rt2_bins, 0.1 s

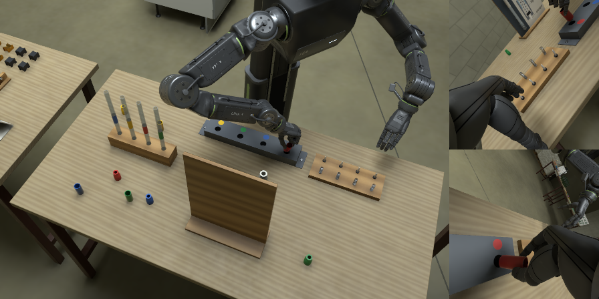R 270 -180 89, 26 -5 -97, 15 99 -1, 9, tips 13 24 104, 13 53 105, 6 38 53, -8 34 48, -18 34 44. L 416 121 111, 0 0 -100, -40 92 0, 81, tips 13 10 103, 18 -89 104, 3 -90 105, -11 -90 102, -24 -88 86. Base. Camera 914 -795 1287, -50 28 -82, 49 87 0

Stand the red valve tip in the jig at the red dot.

0 128 128 128 128 128 128 255 128 128 128 128 128 128 128 128 128 128 128 128 128 128 128 128 128 128 128 128 128 0 128 128 128 128 128 128 128 128 128 128 128 128 128 128 128 128 128 128
